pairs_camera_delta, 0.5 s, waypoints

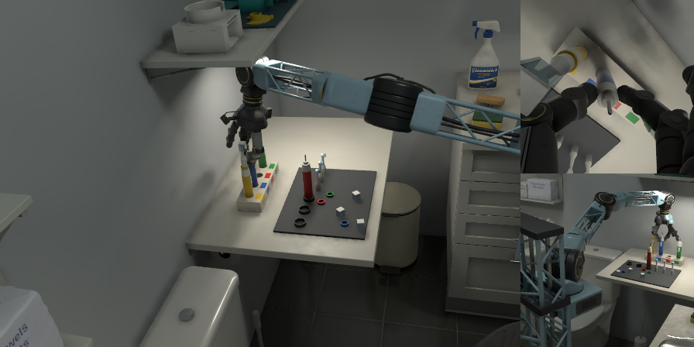R -34 -61 1652, -6 85 52, -42 -49 76, 21, tips 0 -23 175, 30 95 176, 0 21 178, -30 97 176. Base. Camera 1800, -12 -84 -52

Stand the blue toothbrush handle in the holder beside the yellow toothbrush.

position x=+1 y=+11 z=+7 grip=-15 thumb thumb_x=+0 thumb_y=+12 thumb_z=-4 index index_x=+0 index_y=+1 index_z=-1 middle middle_x=+0 middle_y=-18 middle_z=-7 ring ring_x=+0 ring_y=+0 ring_z=+0 | base forward=+0 left=+0 turn_left=+0.0
